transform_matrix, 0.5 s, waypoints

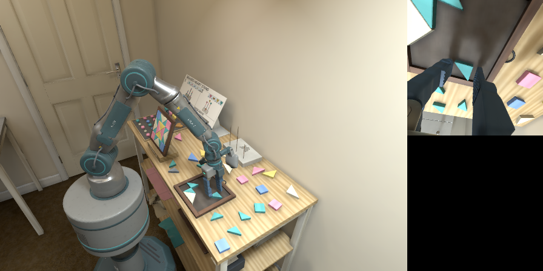R 315 -421 43, 2 -15 -99, 94 -33 7, 45. Base. Camera -342 -813 840, 68 49 -55, 58 -82 -1
matrix: 0.334 0.942 0.019 0.315 0.932 -0.327 -0.154 -0.421 -0.139 0.069 -0.988 0.043; gripper: 0.045
base: 0.000 0.000 0.000

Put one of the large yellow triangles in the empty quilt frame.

matrix: -0.238 0.957 0.168 0.450 0.954 0.263 -0.146 -0.490 -0.184 0.125 -0.975 0.081; gripper: 0.049
